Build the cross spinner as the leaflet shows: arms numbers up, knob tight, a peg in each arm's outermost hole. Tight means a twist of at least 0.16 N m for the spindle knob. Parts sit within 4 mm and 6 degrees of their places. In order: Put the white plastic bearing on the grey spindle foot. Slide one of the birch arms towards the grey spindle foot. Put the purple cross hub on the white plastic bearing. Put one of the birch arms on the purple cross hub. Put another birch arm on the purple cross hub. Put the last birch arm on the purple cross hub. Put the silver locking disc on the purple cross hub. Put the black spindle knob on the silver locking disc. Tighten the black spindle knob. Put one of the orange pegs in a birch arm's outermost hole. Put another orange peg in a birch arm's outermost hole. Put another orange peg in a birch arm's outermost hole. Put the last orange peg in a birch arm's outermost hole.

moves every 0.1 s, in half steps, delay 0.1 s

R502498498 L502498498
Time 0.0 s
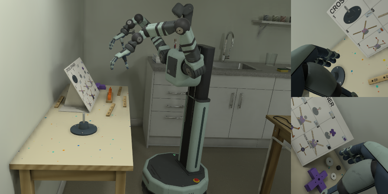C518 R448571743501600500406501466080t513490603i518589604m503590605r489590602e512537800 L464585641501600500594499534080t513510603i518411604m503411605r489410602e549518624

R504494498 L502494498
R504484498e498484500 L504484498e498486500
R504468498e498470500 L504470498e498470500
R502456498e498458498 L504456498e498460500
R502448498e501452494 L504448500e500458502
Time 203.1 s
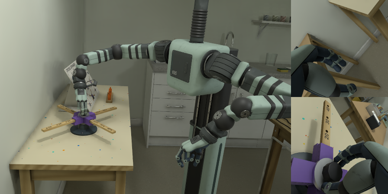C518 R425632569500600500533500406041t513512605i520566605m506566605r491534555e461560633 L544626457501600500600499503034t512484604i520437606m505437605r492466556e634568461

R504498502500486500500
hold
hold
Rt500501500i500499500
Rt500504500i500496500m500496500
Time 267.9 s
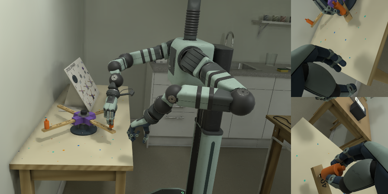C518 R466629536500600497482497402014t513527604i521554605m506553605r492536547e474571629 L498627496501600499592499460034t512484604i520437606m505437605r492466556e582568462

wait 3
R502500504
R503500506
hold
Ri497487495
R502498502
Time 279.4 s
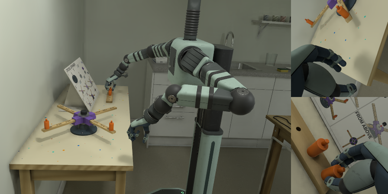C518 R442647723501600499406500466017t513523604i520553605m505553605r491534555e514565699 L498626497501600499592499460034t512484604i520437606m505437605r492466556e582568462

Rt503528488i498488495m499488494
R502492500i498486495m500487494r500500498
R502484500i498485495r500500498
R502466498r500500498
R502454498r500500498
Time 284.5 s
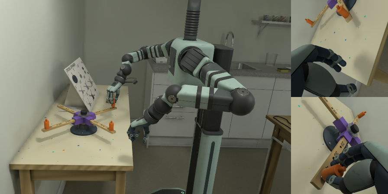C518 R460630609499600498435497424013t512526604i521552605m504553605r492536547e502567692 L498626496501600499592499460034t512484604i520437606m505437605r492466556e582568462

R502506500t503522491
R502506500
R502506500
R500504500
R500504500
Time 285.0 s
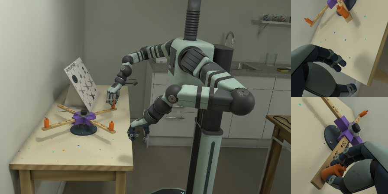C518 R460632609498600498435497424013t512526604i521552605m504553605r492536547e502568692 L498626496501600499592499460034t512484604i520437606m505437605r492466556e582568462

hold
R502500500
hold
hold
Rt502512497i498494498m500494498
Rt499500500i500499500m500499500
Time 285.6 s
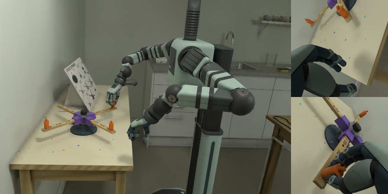C518 R460633609498600498435497424014t512526604i521552605m504553605r492536547e502569692 L498626496501600499592499460034t512484604i520437606m505437605r492466556e582568462

Rt500499500i500501500m500501500
hold
Rt500500499i500501500m500501500
Ri500501500m500501500
Rt500496500i500505500m500505500
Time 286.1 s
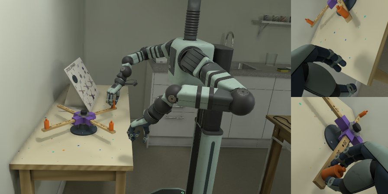C518 R460633609498600498435497424018t512523604i521554605m504554605r492536547e502569692 L498626496501600499592499460034t512484604i520437606m505437605r492466556e582568462

Rt500491500i500509500m500510500r500499504
Rt501491501i499509500r500498505
Rt501494500m501505500r500498506
Rr500499504
Rr500500503
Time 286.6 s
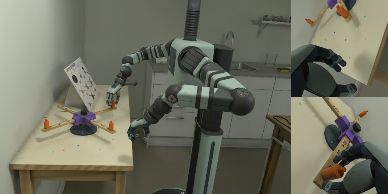C518 R460633609498600498435497424036t513514604i520563605m505564605r492534553e503569692 L498627496501600499592499460034t512484604i520437606m505437605r492466556e582568462

Rr500500502
hold
Rt500500501
hold
R502498502
R502496502
R502488500
R502472500
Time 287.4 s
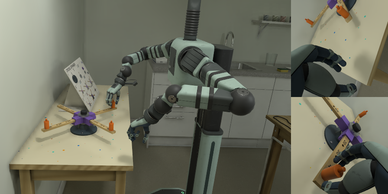C518 R460632609498600498435497424037t513514605i520564605m505564605r492534555e503568692 L498626496501600499592499460034t512484604i520437606m505437605r492466556e582568462

R502462502
R504458502
R503458512502504498500e500484504
R496462534504510496500
R491476563504518496500
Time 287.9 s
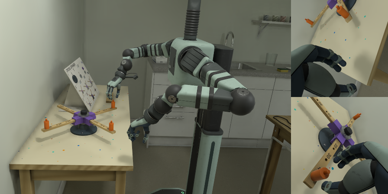C518 R459622611498600498433498426037t513514605i520564605m505564605r492534555e502564693 L498626496501600499592499460034t512484604i520437606m505437605r492466556e582568462

R488492587502524498500
R486504603500530498500
R486508605498530500500
R486510605498530500500
R484510605500532500500
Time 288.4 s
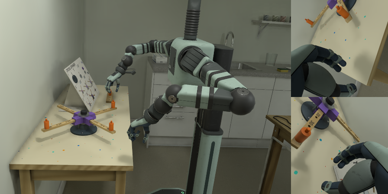C518 R455621636500600500417500444037t513514605i520564605m505564605r492534555e516557702 L499626496500600499592499460034t512484604i520437606m505437605r492466556e582568462

R484510603500532500500
R484510605500530500500
R484510603500530500500
R484508605500532502500
R484508603500530502500
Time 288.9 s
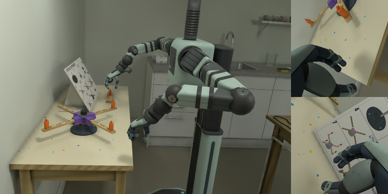C518 R451624662500600500405500468037t513514605i520564605m505564605r492534555e529552706 L498626496501600499592499460034t512484604i520437606m505437605r492466556e582568462

R484508603500530500500
R484510603500530500500
R482508605500532500500
R484510603500532500500
R484512603500530500500
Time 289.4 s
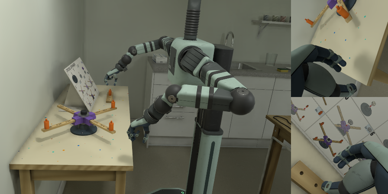C518 R445627694500600500400500500037t513514605i520564605m505564605r492534555e533550707 L498626496501600499592499460034t512484604i520437606m505437605r492466556e582568462

R488520585500526500500
R491532559500518500500
R496530532502510500500
R501514510
R502500502
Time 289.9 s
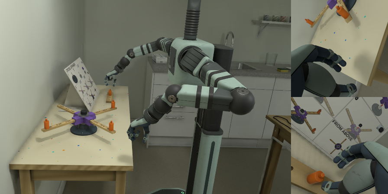C518 R443634711500600500401500517037t513514605i520564605m505564605r492534555e530553706 L498626497501600499592499460034t512484604i520437606m505437605r492466556e582568462

hold
hold
R502518496
R503538494498500502500
R502544496
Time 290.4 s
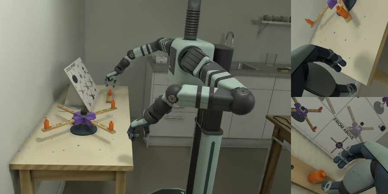C518 R443636711500600500401500517037t513514605i520564605m505564605r492534555e529553706 L499626497501600499592499460034t512484604i520437606m505437605r492466556e582568462

R502542498
R502538498
R502530498
R502516500
hold
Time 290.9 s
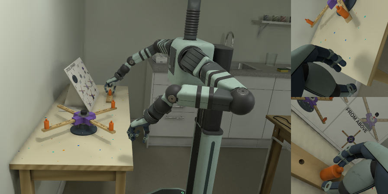C518 R443647711500600499401500517037t513514605i520564605m505564605r492534555e525557705 L498626497501600499592499460034t512484604i520437606m505437605r492466556e582568462

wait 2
Rt500504500i500497500m500497500
Rt500507500i500494500m500493500
Rt500510500i500491500m500490500
Rt500510500i500490500m500490500
Rt500508498i500497500m500497499
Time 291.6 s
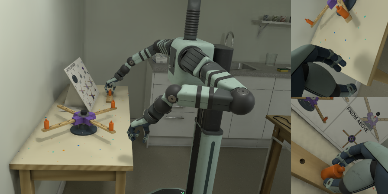C518 R443647711499600500401500517022t513522605i520557605m505556605r492534555e525557705 L498626497501600499592499460034t512484604i520437606m505437605r492466556e582568462

Rt500499500m500499500
Rt501509497i499496499m500495498
Rt502519493i498489497m499489496r500500498
Rt503530487i498485495m499485493
Rr500500497
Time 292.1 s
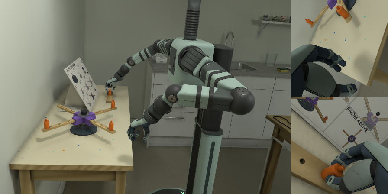C518 R443647711499600500401500517015t513525604i520554605m505553605r492534555e525557705 L498626497501600499592499460034t512484604i520437606m505437605r492466556e582568462

R502496498
R502490498r500500498
R502476500t503527488r500500498
R502458500t502525489r500500498
R502458498i498487495m500488494r500500498
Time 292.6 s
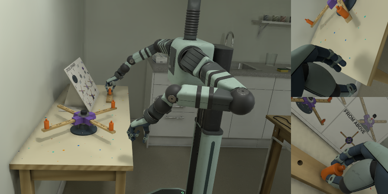C518 R443644711499600499401500517014t513527604i520554605m505552605r492534551e526556705 L498626497501600499592499460034t512484604i520437606m505437605r492466556e582568462

Rt502523491m500488495r500500498
R502494500i498488496r500501498
Rt502522491m499489495
Rr500501499
Rt502521492i498489496r500501499
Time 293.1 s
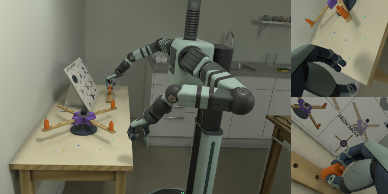C518 R443639711499600499401500517014t513526604i520554605m505553605r492535548e528554706 L498626497501600499592499460034t512484604i520437606m505437605r492466556e582568462

R500494496t502520492
R494472481502498500500r500501499
R484446464502494500500
R476428449500492500500t502522492
R473416441500492500500
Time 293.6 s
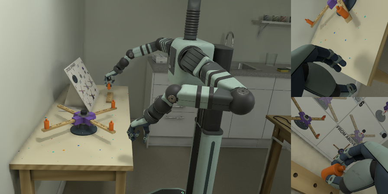C518 R440632706499600500401499515014t513526604i519554605m505552605r492536547e528553706 L498626497501600499592499460034t512484604i520437606m505437605r492466556e582568462

R471410438500490498500t502523491i499488496
R471410440500490498500
R471412438500490500500
R473414437502492500500t502522491i498489496
R476422429502492500500
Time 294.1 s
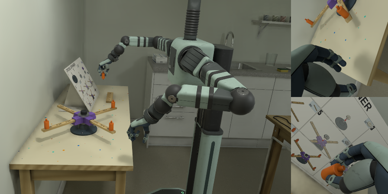C518 R432609689500600500400500506014t513526604i521553605m505552605r492536547e523550705 L498626497501600499592499460034t512484604i520437606m505437605r492466556e582568462

R481432417500490500500t502521492e450494482
R489448406500490500500e448496480
R495466399500490500500e448496476
R498482393500490500500
R498492391500490500500
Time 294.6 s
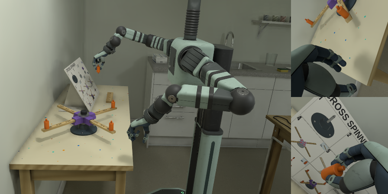C518 R427595664499600500400499497014t513526604i520553605m505552605r492536547e510548699 L498626496501600499592499460034t512484604i520437606m505437605r492466556e582568462

R488496392500490498500e438476459 Le498500500
R474498396500490498500e433466448
R455498402500490500500e432470440
R440498411500490500500
R429498419500490500500
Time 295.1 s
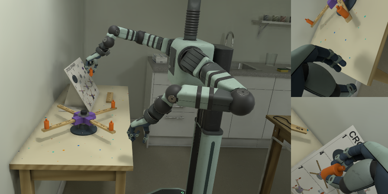C518 R420594636500600500401500487014t513526604i520553605m505552605r492536547e493543687 L498626496500600499592499460034t512484604i520437606m505437605r492466556e582568462

R424498425498490502500
R422498427498492502500
R422500427500492502500
R422510425500490502500
R427526431500488502500
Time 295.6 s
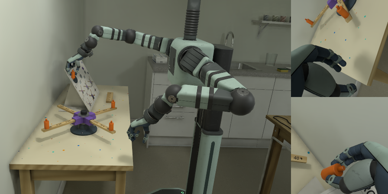C518 R398595615500600500402500479014t513526604i520553605m505552605r492536547e477540663 L498626496501600499592499460034t512484604i520437606m505437605r492466556e582568462

R444556447500488502500
R463584468500488502500
R481604488498490500500
R496606500498492500500e499568476
R502592504500494502500
